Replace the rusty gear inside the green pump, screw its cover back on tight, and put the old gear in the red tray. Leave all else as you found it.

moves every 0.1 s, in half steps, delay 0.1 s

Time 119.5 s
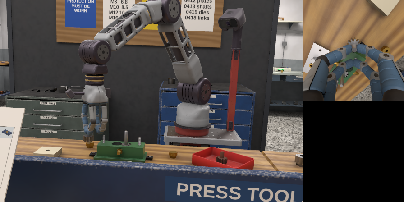C510 R460563493500600500447500585006t518491646i518513645m482504646r482494646e511460558

R584476533500462500500
R574500528502466500500
R556520521502476500500
R533532511500486498500
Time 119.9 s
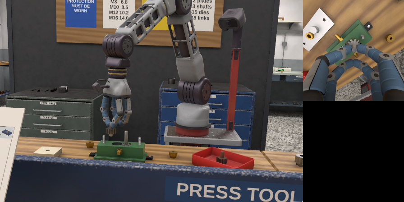C510 R476560500499600500427499569006t518491646i518513645m482504646r482494646e523451567

R514530505
R502526500
R500520500500500500500
R498510500
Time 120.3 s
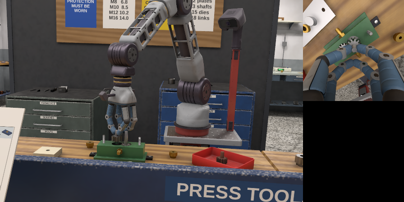C510 R479566501500600500425500566006t518491646i518513645m482504646r482494646e523451566

R500504500
R500500500
hold
hold
R500502500500498500500
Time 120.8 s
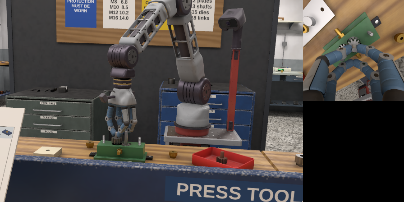C510 R479567501500600500424500566006t518491646i518513645m482504646r482494646e523451565

R500506500500492500500
R502508500500492500500
R502510500
R500510500
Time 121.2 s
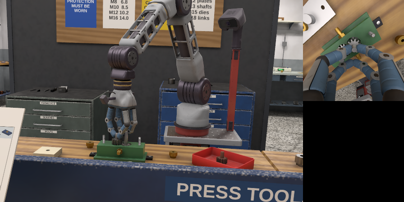C510 R479568501500600500422500562006t518491646i518513645m482504646r482494646e523452565

R500510500
R500508500
R500508500
R500510500
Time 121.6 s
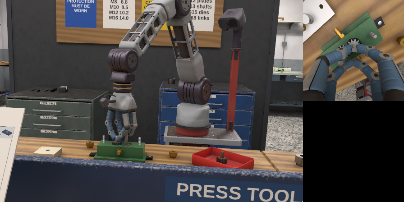C510 R479571501500600500422500562006t518491646i518513645m482504646r482494646e522452564

R500510500
R500506500
hold
hold
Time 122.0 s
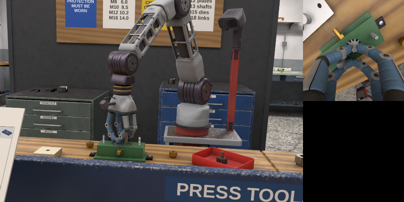C510 R479572501500600500422500562006t518491646i518513645m482504646r482494646e522453563

R500500500500498500500t500511495i500484494m500482491r500516492
Rt500503499i500495499m500495498r500505498
Rt500499500i500501500m500501500r500499500
hold
Rt500500499
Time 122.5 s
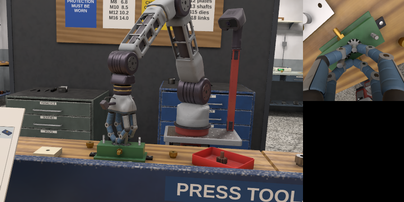C510 R479572501500600500421500562008t518490646i518514646m482505647r482493646e522453563

R500500500t500499500i500501500m500500499r500500499
R500498500500502500500t500497500i500503500m500503500r500497500
R500494500t500492500i500508500m500509500r500491500
R500478500t500489500i500511500m500515500r500487500
R500462500500498500500t500488500i500512500m500516500r500486500
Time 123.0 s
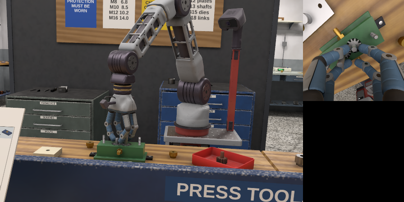C510 R479571501500600500422500562021t518483646i518520646m482511646r482487646e522453564

R502454496500490500500t500489500i500512500m500515500r500487500
R505456486500474500500t500489500i500512500m500513500r500488500
R513466469500442500500t500489500i500512500m500512500r500488500
R520480452500410500500t500489501i500512501m500512500r500488501
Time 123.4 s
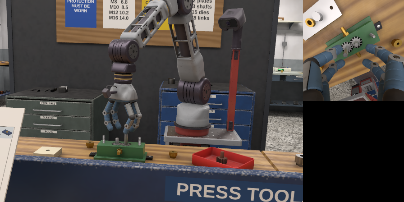C510 R480562499500600500413500550050t518468646i518535646m482529647r482471646e524450566

R523494444500394500500i500509500m500510500r500490500
R523502442500390500500i500504500r500494500
R523510442500390500500
R523514442500390500500i500499500
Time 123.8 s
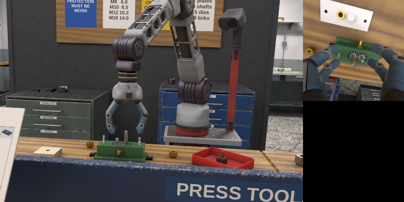C510 R485561487500600500403500474069t518460647i518544646m482540647r482460646e525453561

R523522442500388500500i500498500
R523530444500390500500i500497500
R522542448500396502500
R518550453500408502500
